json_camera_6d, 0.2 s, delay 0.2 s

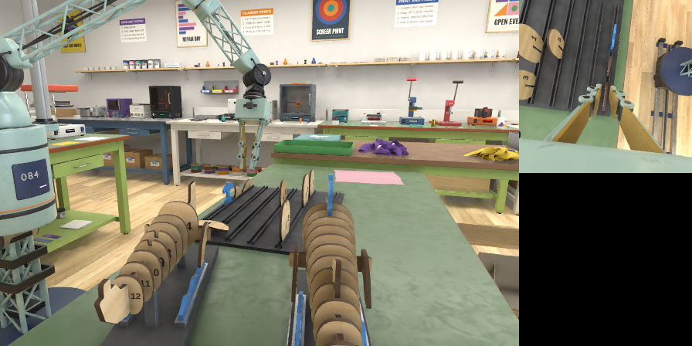R -44 -34 1296, -10 99 -13, -95 -6 29, 22. Camera 363, 0 -98 -22
{"arm": {"position": [-0.044, -0.034, 1.296], "rotation": [-0.282, -0.151, -0.947, -0.954, -0.060, 0.294], "gripper": 0.022}}

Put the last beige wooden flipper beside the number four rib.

{"arm": {"position": [-0.042, -0.017, 1.324], "rotation": [-0.283, -0.145, -0.948, -0.954, -0.060, 0.294], "gripper": 0.022}}
